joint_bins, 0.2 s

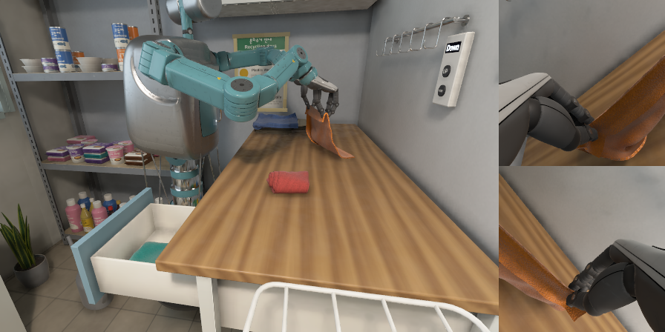R joints 75 22 -59 98 36 -83 47, 592 -54 1010, 13 3 -99, 96 25 13, 0, tips 16 36 125, 22 51 126, 9 51 125. L joints 108 40 -102 115 50 -78 89, 550 157 1010, 13 2 -99, -99 -12 -13, 1, tips 16 -35 125, 21 -51 126, 6 -51 124. Torso joints 291. Base. Camera 487 -1004 1163, -17 92 -36, 98 18 -2

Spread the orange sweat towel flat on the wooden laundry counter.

134 128 133 127 126 125 130 0 128 128 128 128 128 128 128 128 128 133 125 133 119 130 133 115 0 128 128 128 128 128 128 128 128 128 128 128 128 128
